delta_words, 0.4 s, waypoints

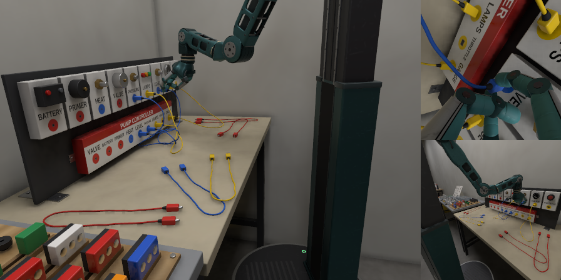R -197 172 1297, -68 71 20, -68 -71 20, 23, tips 0 27 114, 14 8 151, -14 8 151. Base. Camera 372, -1 30 95, 100 5 0

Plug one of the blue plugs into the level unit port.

R left 4 away 2 close 15t500500499i482489488m519489488 B500500500
